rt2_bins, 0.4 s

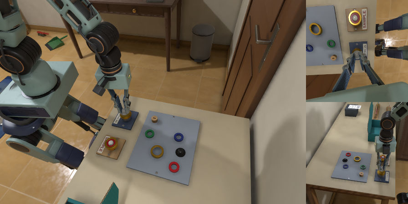R 375 -68 74, 0 0 -100, -100 1 0, 16. Camera 563 -501 600, -11 66 -74, 99 9 -7

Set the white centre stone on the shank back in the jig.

0 128 130 114 128 128 128 235
